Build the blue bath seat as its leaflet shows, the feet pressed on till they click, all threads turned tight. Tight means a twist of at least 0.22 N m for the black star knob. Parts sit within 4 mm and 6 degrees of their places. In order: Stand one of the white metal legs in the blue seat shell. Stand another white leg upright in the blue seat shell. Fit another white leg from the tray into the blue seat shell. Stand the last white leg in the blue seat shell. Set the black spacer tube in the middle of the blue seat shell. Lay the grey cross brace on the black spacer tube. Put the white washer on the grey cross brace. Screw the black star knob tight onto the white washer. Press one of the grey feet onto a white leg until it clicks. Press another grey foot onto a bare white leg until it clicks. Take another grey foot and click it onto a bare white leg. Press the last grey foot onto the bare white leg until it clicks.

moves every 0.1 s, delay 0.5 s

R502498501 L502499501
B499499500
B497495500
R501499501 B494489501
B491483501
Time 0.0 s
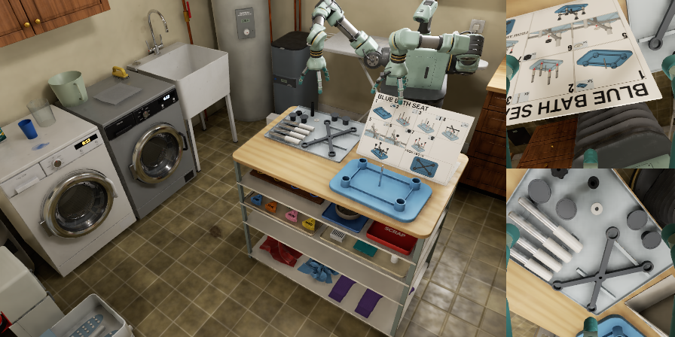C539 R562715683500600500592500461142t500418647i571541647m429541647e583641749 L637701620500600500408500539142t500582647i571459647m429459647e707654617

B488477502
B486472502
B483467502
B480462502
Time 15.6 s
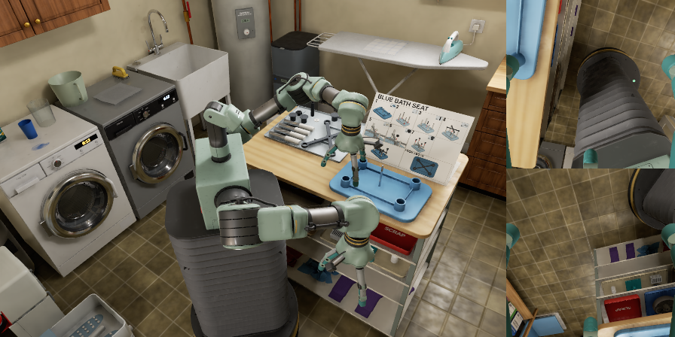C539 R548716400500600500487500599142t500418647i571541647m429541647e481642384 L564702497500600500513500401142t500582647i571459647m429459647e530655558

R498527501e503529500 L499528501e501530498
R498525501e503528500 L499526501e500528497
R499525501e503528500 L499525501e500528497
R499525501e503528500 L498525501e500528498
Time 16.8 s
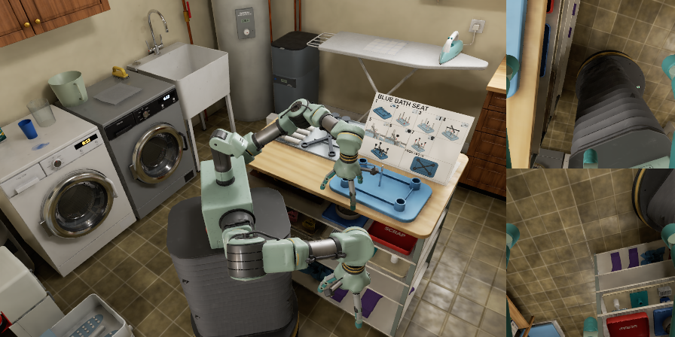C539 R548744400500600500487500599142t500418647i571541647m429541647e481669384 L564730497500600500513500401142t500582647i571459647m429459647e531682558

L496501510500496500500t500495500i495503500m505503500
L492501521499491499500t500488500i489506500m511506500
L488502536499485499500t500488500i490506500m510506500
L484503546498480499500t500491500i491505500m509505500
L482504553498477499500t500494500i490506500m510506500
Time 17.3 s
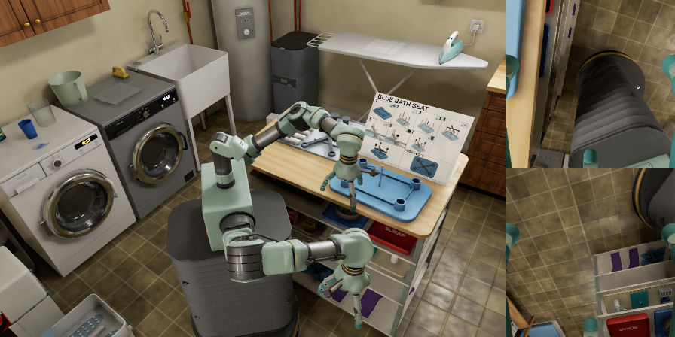C539 R548744400500600500487500599142t500418647i571541647m429541647e481671384 L564731497500600500513500401142t500582647i571459647m429459647e530684558

L481505556498475499500t500495500i490506500m510506500
L480505558499475499500t500495500i491505500m509505500
L480506559499474499500t500493500i490506500m510506500
L479506559498474499500t500492500i490506500m510506500
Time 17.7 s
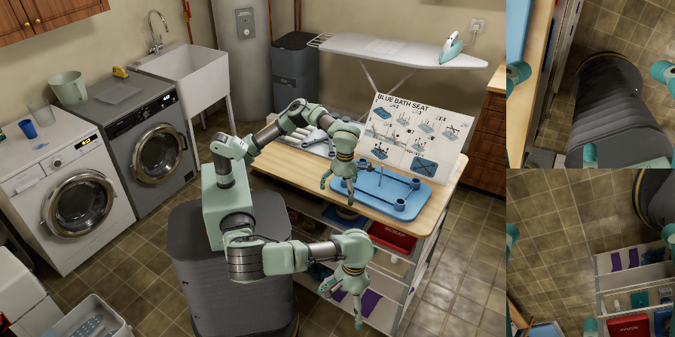C539 R548745400500600500487500599142t500418647i571541647m429541647e481671384 L561732505501600499526499404121t500569647i559466647m441466647e529684569

L479507560498475499500t500492500i490506500m510506500
L479507561498475500500t500491500i490506500m510506500
L479507561498475500500t500491500i490506500m511506500
L479508561498475500500t500492500i489506500m511506500
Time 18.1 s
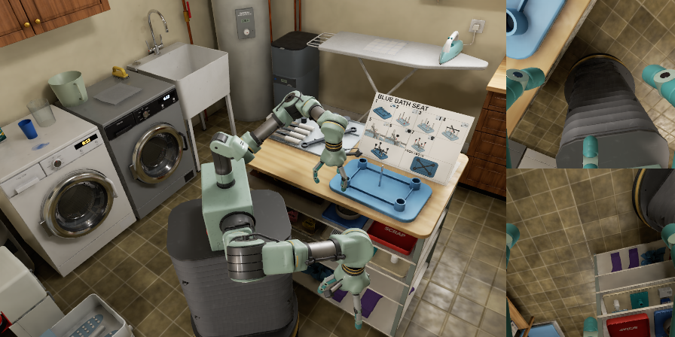C539 R548745400500600500487500599142t500418647i571541647m429541647e481671384 L555734523503600498552497415098t500562647i547473647m453473647e525686588

L479508562497475499500t500489500i489506500m511506500
L479509562497475499500t500488500i495503500m505503500
L479509563497474500500t500488500i496503500m504503500
L478510562497475500500t500488500
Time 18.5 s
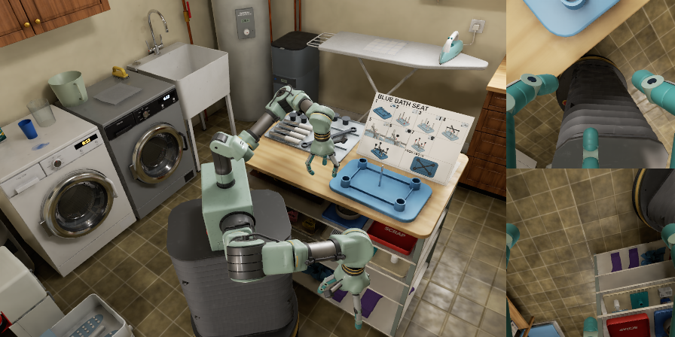C539 R548745400500600500487500599142t500418647i571541647m429541647e481671384 L549736540505600496571494430075t500552647i537479647m463479647e519689603

L478510562497475500500t500488496i483510493m517510493
L478510562497475500500t500497500i499500500m501500500
L479510562497475501500t500499501m497498501
L479511562497475501500
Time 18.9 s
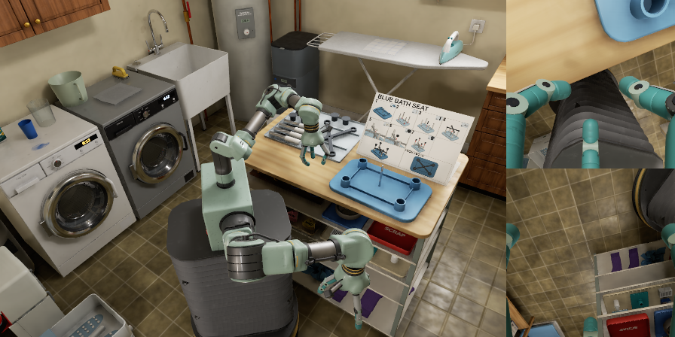C539 R548745400500600500487500599142t500418647i571541647m429541647e481671384 L542739560507600494588491453050t500538647i527485647m474485647e507695621

L479511562497475501500
L479512562497475500500
L479511561497474500500
L479512561496474500500
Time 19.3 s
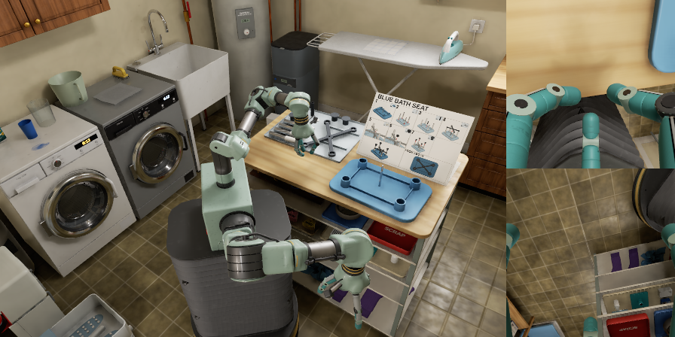C539 R548745400500600500487500599142t500418647i571541647m429541647e481671384 L535743582509599492598490483035t500528646i521488646m479488646e486705637

L479512560496475501500
L479512560496475501500
L480512559496475501500
R499499499 L480512558496475501500
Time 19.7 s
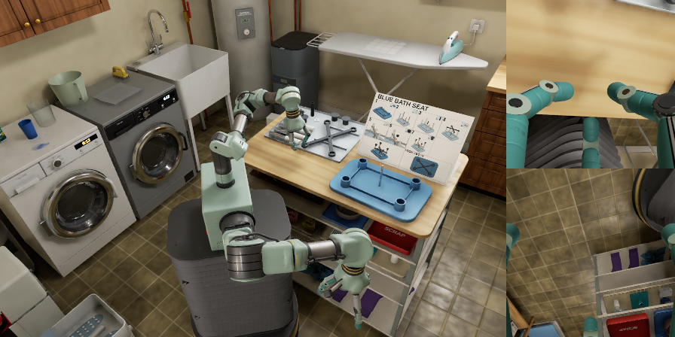C539 R548745400500600500487500599142t500418647i571541647m429541647e481671384 L529746599510599491599490508040t500528647i524486647m476486647e473712644

L480512558496475502500
L480512557496475502500
L481512555496476502500
L482512551496477501500
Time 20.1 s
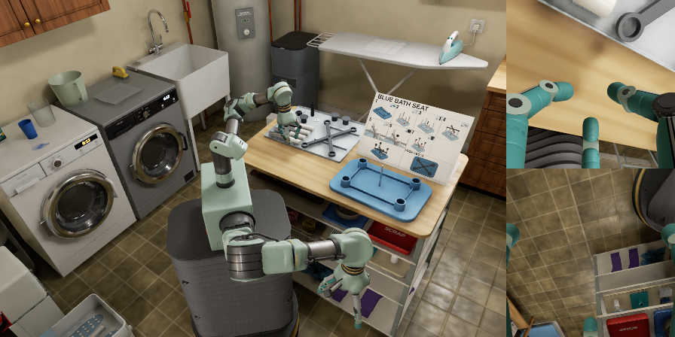C539 R548744400500600500487500599142t500418647i571541647m429541647e481671384 L521751621513599489592492539040t500528647i524486647m476486647e455725648

L484510545496480501500
L488507534497484501500
L491504523499489501500
L495502512
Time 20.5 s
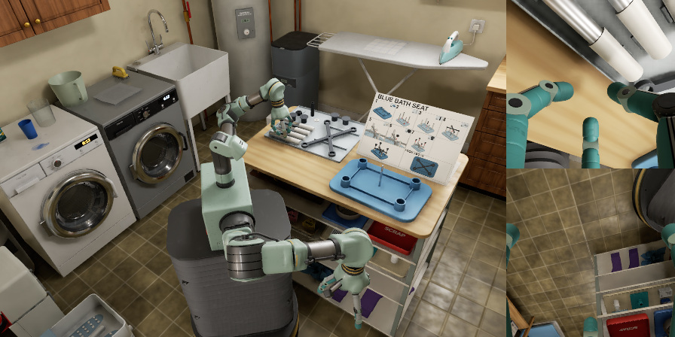C539 R548744400500600500487500599142t500418647i571541647m429541647e481671384 L516754637514598488579496561040t500528647i524486647m476486647e448730648

hold
hold
hold
hold
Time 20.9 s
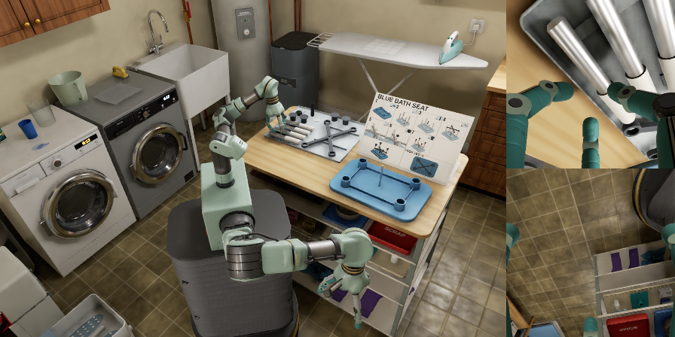C539 R548744400500600500487500599142t500418647i571541647m429541647e481671384 L511758651516598487564500576040t500528647i524486647m476486647e442734648

hold
L499498499
L499497498
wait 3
Lt500503500i492505500m508504500
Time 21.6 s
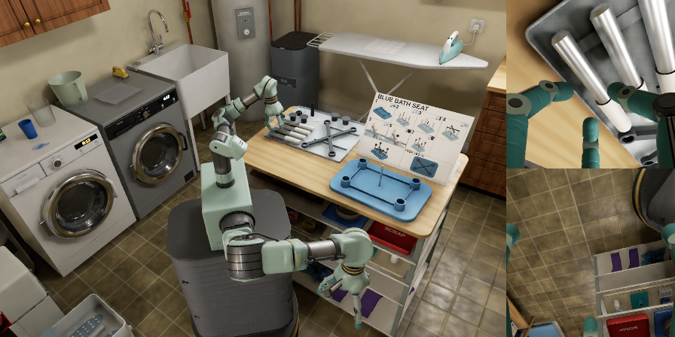C539 R548744400500600500487500599142t500418647i571541647m429541647e481671384 L510758653516598488562500579040t500528647i524486647m476486647e441735648

hold
hold
hold
Lm501501500
hold
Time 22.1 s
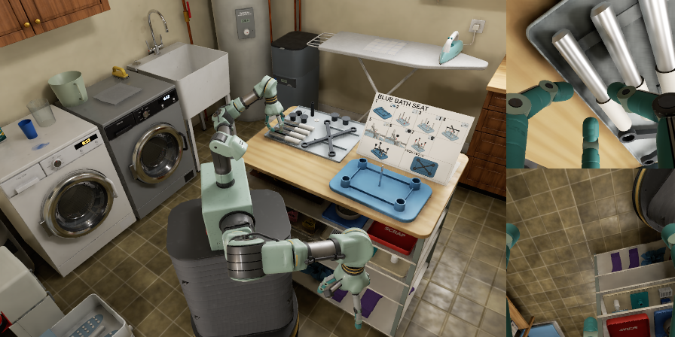C539 R548744400500600500487500599142t500418647i571541647m429541647e481671384 L510758653516598488562500579040t500528647i524486647m476486647e441735648

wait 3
L499506498499500499500
L498514496499499499500
L498522496e492512498
L498525496e492513498
L499523498e495511499
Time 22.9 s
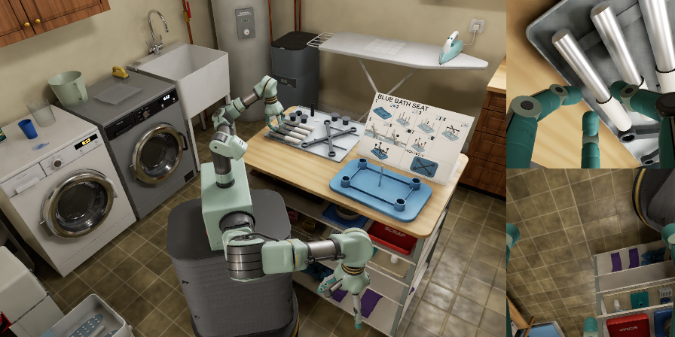C539 R548744400500600500487500599142t500418647i571541647m429541647e481671384 L510758653516598488562500579030t500531647i516491647m484490647e441735648

L499518499
L499511499
hold
hold
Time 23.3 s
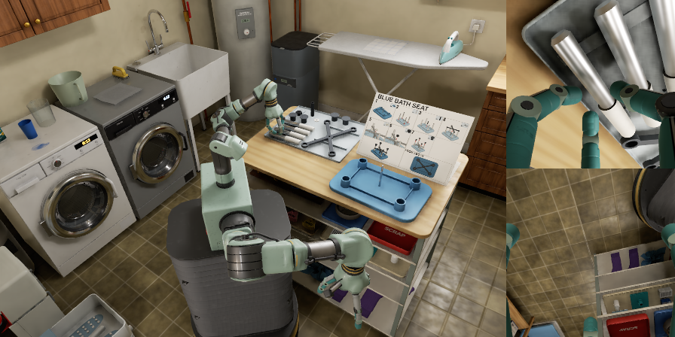C539 R548745400500600500487500599142t500418647i571541647m429541647e481671384 L510763652516598487561500579030t500531647i516491647m484490647e439737647

hold
hold
Lt500479500i486508496m511506499
Lt500471495
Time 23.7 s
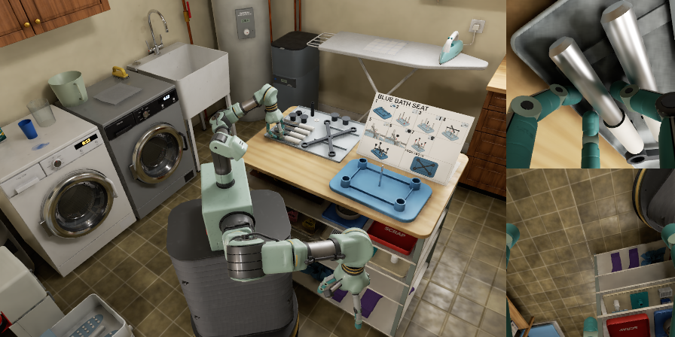C539 R548744400500600500487500599142t500418647i571541647m429541647e481672384 L510769652517598487561500579030t500531647i516491647m484490647e437740647

Lt500469492i485509495m510506498
Lt500463483i482517489m513512494
Lt500460476i483520488m515518491
Lt500459474i485521489
Lt500461474i487522489m512520491
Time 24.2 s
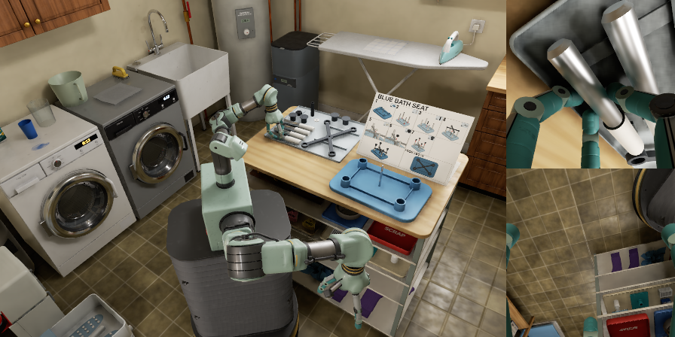C539 R548744400500600500487500599142t500418647i571541647m429541647e481672384 L510769652517598487561500579018t500522650i510490647m489490648e437740647

Li488523490m511521492
Lt500462475
hold
hold
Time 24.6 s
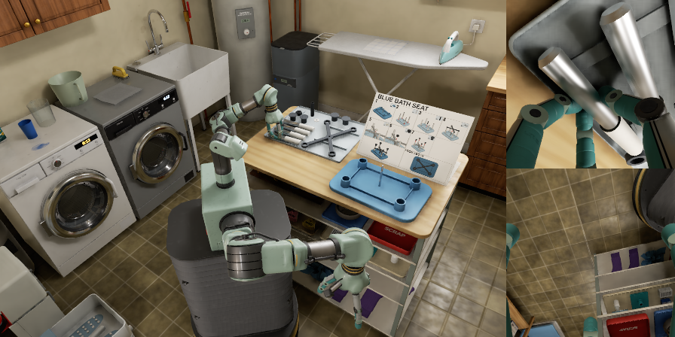C539 R548744400500600500487500599142t500418647i571541647m429541647e481672384 L510769652517598487561500579017t500517650i506486648m491486649e437740647

L499489498
L500479497
L505470493502503498500
R499499499 L512467487504506496500
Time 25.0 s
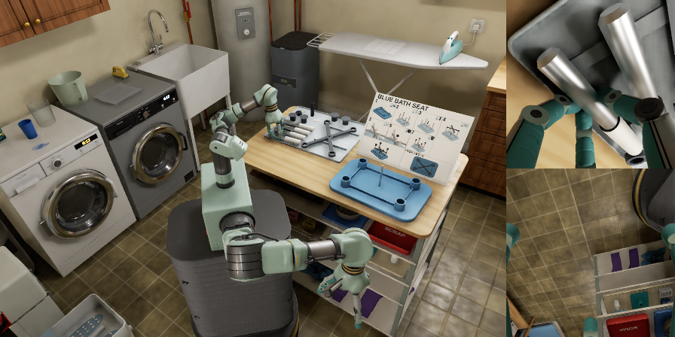C539 R548744400500600500487500599142t500418647i571541647m429541647e481672384 L510769652517598487561500579017t500516650i506485648m491486650e437740647

L524465477507510493500
L534463469510514491500
L541462462512517489500
L544461458513518489500
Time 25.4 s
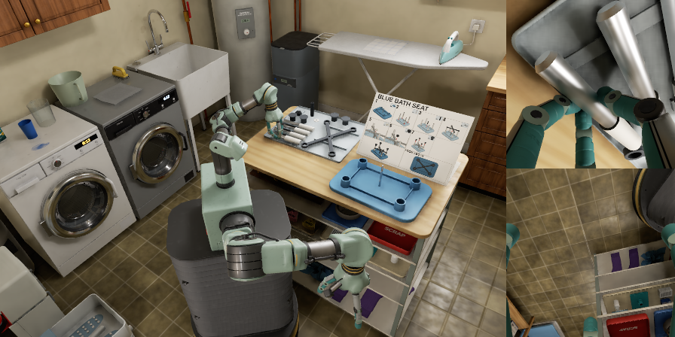C539 R548744400500600500487500599142t500418647i571541647m429541647e481672384 L510765652517598487561500579017t500516649i506484648m491485650e439738647

L545462456513518489500e534467498
L545462456513518489500
L545462457514518489500
L546463456515517490500
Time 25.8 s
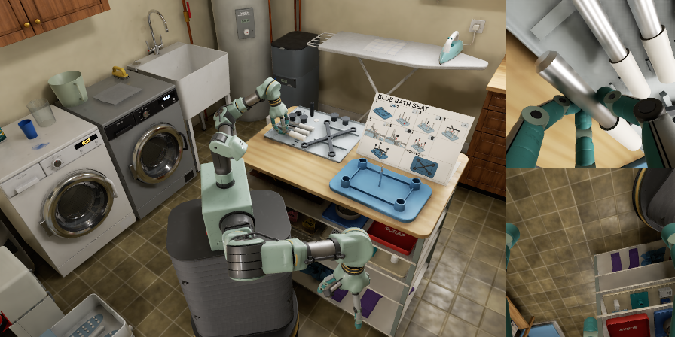C539 R548744400500600500487500599142t500418647i571541647m429541647e481672384 L520754644524597494571487569017t500516649i506484648m491485650e446732648

L546464455515517490500
L547466455516517491500
L548467455516517491500
L548467455517516491500
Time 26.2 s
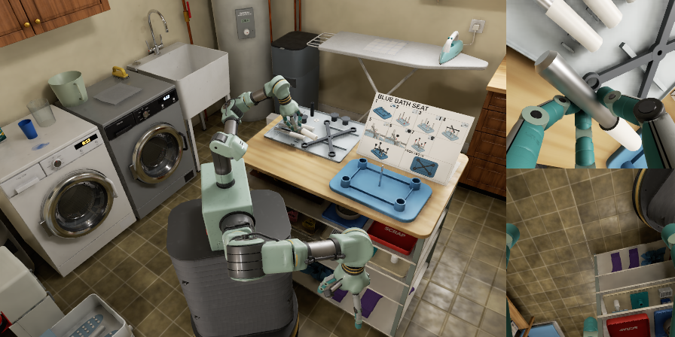C539 R548744400500600500487500599142t500418647i571541647m429541647e481672384 L534743632533594502580471553017t500516649i506484649m491485650e454724648

L548469454518516492500
L548470454519516492500
L549472454519516493500
L550474454519515493500
